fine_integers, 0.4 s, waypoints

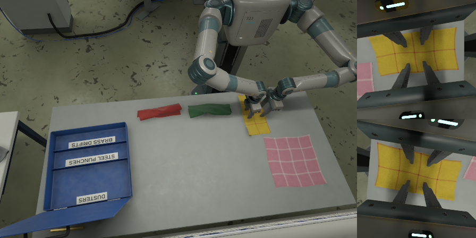R 496 -34 897, -1 14 -99, 100 5 -1, 44. L 493 46 899, 1 -14 -99, -100 -5 0, 43. Base. Camera 1073 -565 2045, -45 8 -89, 11 99 4
49588,-3409,89749,-20847,-22002,-1421,4438,49320,4625,89873,22005,-20982,1530,4327,0,0,0

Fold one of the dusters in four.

49588,-3409,89349,-20891,-21995,-1430,4438,49320,4625,89273,22002,-20983,1532,4327,-26,-120,-1
